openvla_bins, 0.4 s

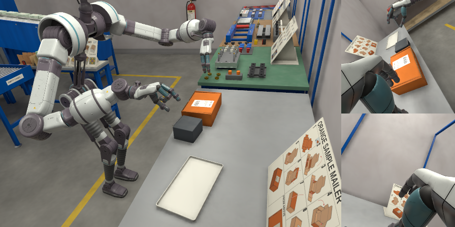R 4 -47 1157, 78 61 13, 49 -47 -74, 48, tips 21 11 153, 21 105 155, 9 54 93. L 221 -287 1545, 17 86 49, 16 -51 85, 74, tips 21 -11 153, 30 -105 154, 6 -105 155. Base. Camera 1565, -10 -85 -51

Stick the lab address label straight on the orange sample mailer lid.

126 127 128 128 128 128 104 128 128 128 128 128 128 128 128 128 128 129 128 128 128 128 159 128 128 128 128 128 128 128 128 128 128 128 128
